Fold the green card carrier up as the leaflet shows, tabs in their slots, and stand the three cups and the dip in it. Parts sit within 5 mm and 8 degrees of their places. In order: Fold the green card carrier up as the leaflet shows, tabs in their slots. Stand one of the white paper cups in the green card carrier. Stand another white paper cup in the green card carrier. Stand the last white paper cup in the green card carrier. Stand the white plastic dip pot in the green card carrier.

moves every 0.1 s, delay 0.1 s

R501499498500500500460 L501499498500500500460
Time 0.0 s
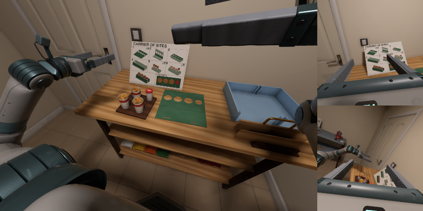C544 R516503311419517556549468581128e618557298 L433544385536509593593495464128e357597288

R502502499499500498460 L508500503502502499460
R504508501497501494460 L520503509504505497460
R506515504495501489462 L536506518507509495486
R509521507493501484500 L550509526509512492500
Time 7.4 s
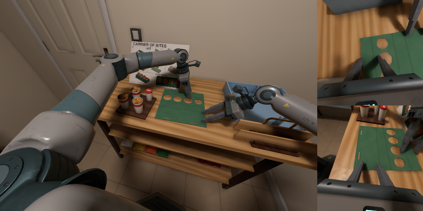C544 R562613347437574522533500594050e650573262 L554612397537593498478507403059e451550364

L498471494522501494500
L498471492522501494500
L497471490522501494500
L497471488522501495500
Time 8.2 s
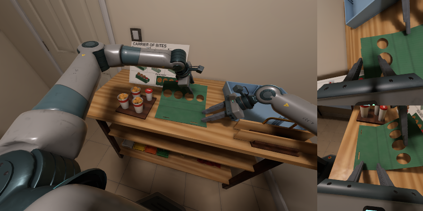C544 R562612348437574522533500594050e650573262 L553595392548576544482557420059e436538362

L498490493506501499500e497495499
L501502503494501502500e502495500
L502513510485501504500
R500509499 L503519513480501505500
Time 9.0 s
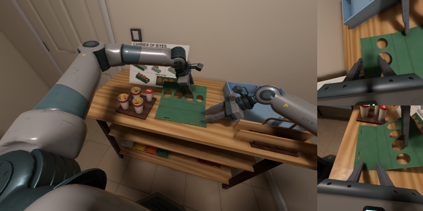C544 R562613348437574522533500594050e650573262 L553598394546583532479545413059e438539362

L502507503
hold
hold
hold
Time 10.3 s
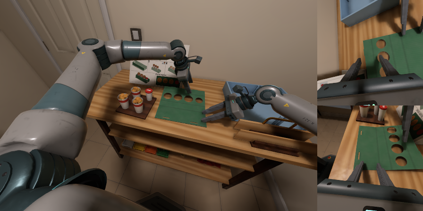C544 R562612348437574523534500594050e650573262 L551595394544587523479535409070e437536362

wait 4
L500500500
hold
hold
L504503508498500501460
L508506518495500501460
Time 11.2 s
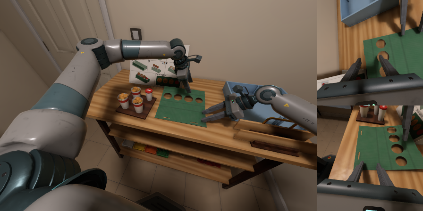C544 R562612348437574523534500594050e650573262 L550595394544587523479535409070e437536362

L514511530491500502460
L517515537489500503460
L515524534490500503500
L511531526493499502500
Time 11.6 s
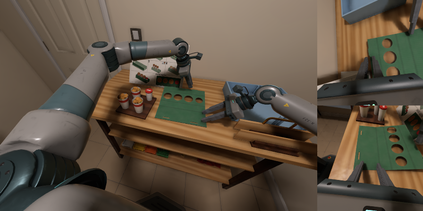C544 R562612348437574523534500594050e650573262 L555598404542590514478525406001e445539363

L506534516
L502531509
L500521500
L498510493
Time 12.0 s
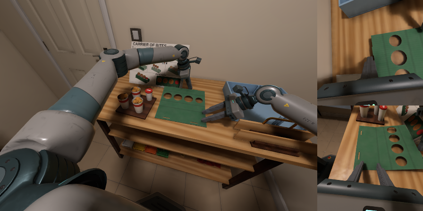C544 R562612347437574523534500594050e650573262 L557609409540591510478520405000e453546363

L497497491
L497488491499500500500
L498479490498501500500
L497470486496501500500
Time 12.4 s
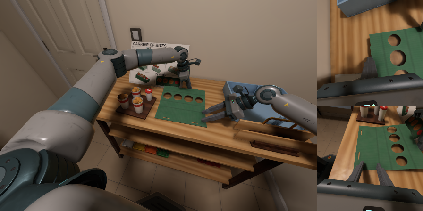C544 R562612347437574522533500594050e650573261 L556608407540591511479521405000e452546363

L496459479494501501500
L494450471492500502500
L492444462489500503500e501470496
L490444454487501503500e498469495
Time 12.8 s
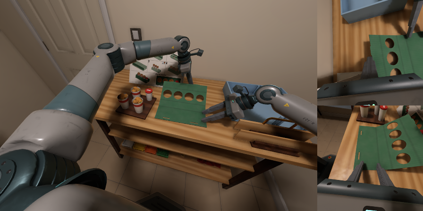C544 R562612347437574522533500594050e650573261 L555595401540592505479515403000e450540363

L488448447488501503500
L487454443490501502500
L487465447
L489475455
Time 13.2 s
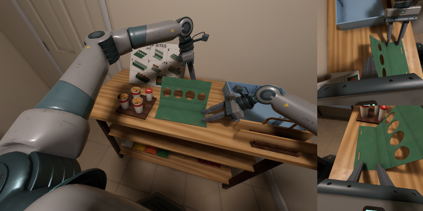C544 R562612347437574522533500594050e650573262 L551579385537593494478502403000e447531361

L492486471
L496493485
hold
hold
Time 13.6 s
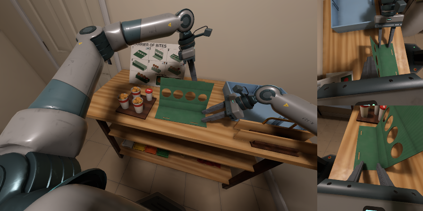C544 R562613348437574522533500594050e650573262 L549574375537593493478501403000e443527360

hold
L499499496499500500540
L498498493499500500540
L497499491500500501540
L497499491500500500540
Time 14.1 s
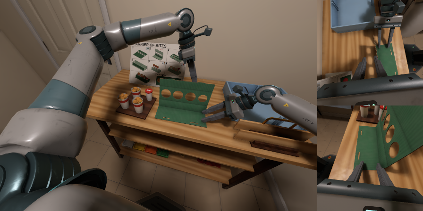C544 R562613348437574522533500594050e650573262 L549574375537593492478500402040e443527360

L497499491500500500540
L497500488500499500540
L494505475500500500532
L490513460
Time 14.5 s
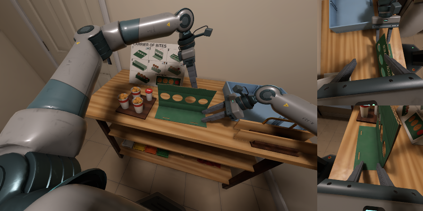C544 R562612347437574522533500594050e650573262 L548574372537593492478500402119e441526360

L488526449e484506500
L487538447e484511501
L489549454e489515502
L491556464e493522504
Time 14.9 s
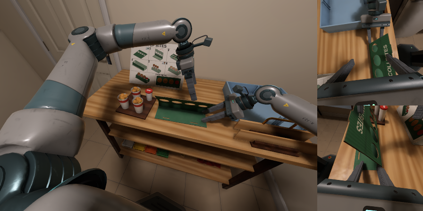C544 R562613347437574522533500594049e650573262 L545581358537593493479502402125e436528360

L494555478e498526505
L497550488
L498541496
L499533501
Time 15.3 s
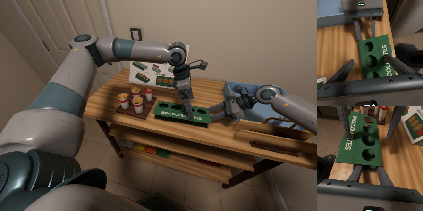C544 R562612348437574522533500594049e650573262 L543598349537592492478501402126e434534361

L500530504
L501530506
L501524507
hold
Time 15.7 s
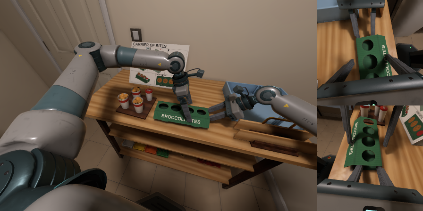C543 R562612348436573523533499594049e650573262 L543605349537592489478497403127e434540362

L500507506
hold
hold
hold
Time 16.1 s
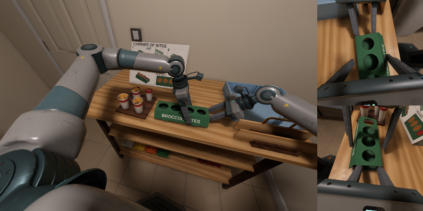C543 R562612348436573522533500594049e650573262 L543608350537592489478498403127e434541362

L500502504502500500462
L500501504
L501500505501499500500
L500498500
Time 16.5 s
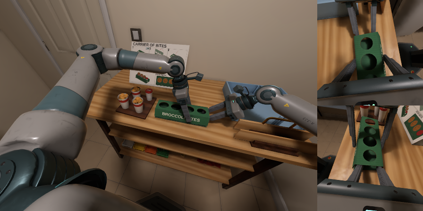C543 R562612348436573522533500594049e650573262 L543608351537593490478498402094e434541362

hold
hold
L500498499500500500495
hold
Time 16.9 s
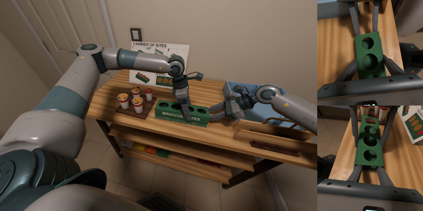C544 R562612347437574522533500595049e650573262 L543608350537593490479498402093e434541362

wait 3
R501503499
R503498498 L500499500
R510490496
R517482493 L500500500
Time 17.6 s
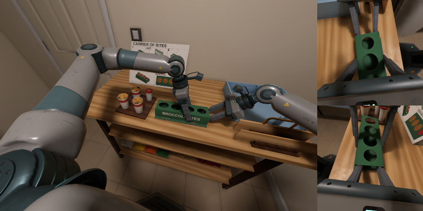C544 R562612347437575521532500595049e650572261 L543608350537593490479498402091e434541362

R523470491 L500501500
R522464490 L499502500
R512457493501500499500
R496454497
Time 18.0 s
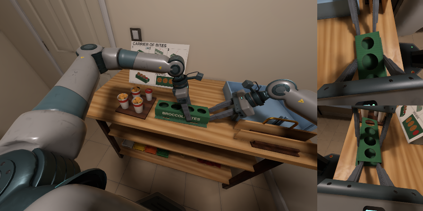C544 R568605345438575522533500594050e653568258 L543608350537593490478498402091e434541362

R473465501503500499500e494480515
R458483503504500499500
R461503503504499499500
R474515502
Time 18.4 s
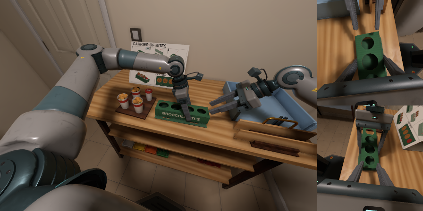C544 R563593345439575524534497594050e652562261 L543609350537593490478498402090e434541362

R488519501
R495519500 L500502499
R498517499
R499516499 L500501499
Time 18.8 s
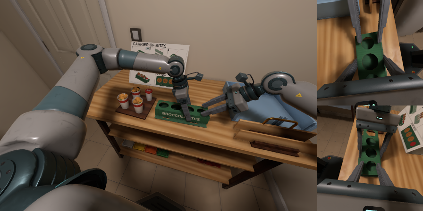C544 R557598345439575525533495594050e650564263 L543609350537593491478499402091e434541362

R499514500
hold
hold
hold
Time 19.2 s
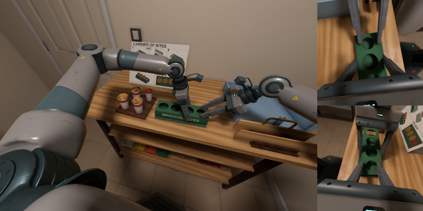C544 R557601345438574525533496594050e650566263 L543610351536593491478500402091e434541362

hold
R500497499 L500499499499500500518
R503485498501501498500 L500496499
R512469496501502498500 L500485499
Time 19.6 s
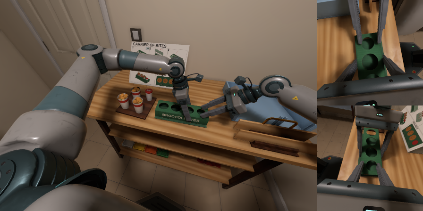C544 R557601345438575524533496594049e650566263 L543609351536593491478499402104e434541362

R522457494500504499500 L499472499
R530462496498510498500 L494459499500498500500
R534474501497515498500 L487454500500495500500e488475494
R536485505495519497500 L469459503500489500500e470476490
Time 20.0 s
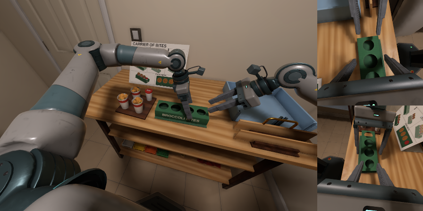C544 R564589344441576528539496592050e652560260 L543601350536593491479499402108e433538361

R537490507495521496500 L451469506501483501500e452480486
R537490508494522496500 L437477508501478501500e438486481
R537490508494522496500e504479491 L431480508501476500500
R538490507494522496500 L429481508501476499500
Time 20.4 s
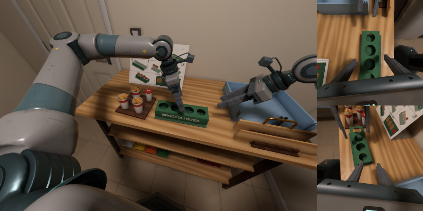C544 R576586347452580536559499581050e655554255 L527590352537593499498500400108e420530357

R539491507494522496500 L430481508501476499500
R539491506494522496500 L430481508501476499500
R539491506494522496500 L430481508501477499500
R538490506495522496500 L430481508501478499500
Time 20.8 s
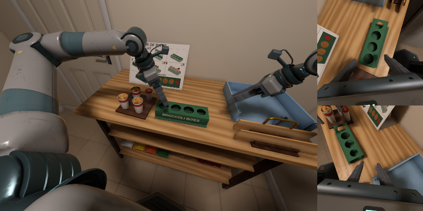C544 R589583350465584540577502563050e656547253 L505584355538592511526501403108e397530347

R538491506495522496500 L431482508501479498500e443512459
R538491506495522496500 L434486507501481498500e448515459
R537491505494521496500 L442492506500483498500e455516462
R533491504495518496500 L460506503500489499500
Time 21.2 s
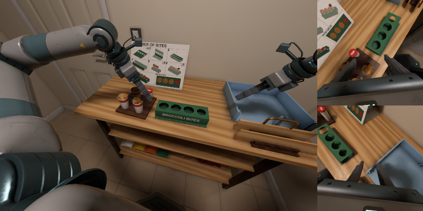C544 R602580352479588542591501542050e657543252 L482578358537591521547501412108e378534333

R527493503496514497500 L479518501
R517496502498509498500 L493519500
R509498500499505499500
hold
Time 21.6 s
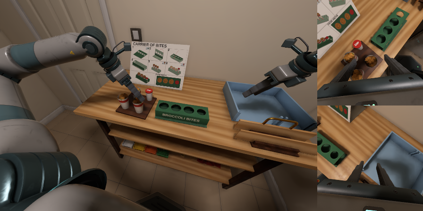C544 R610578354488591541596500528050e656539253 L475583359536591523554500416108e370539326

hold
hold
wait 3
R501500498 L500499498
hold
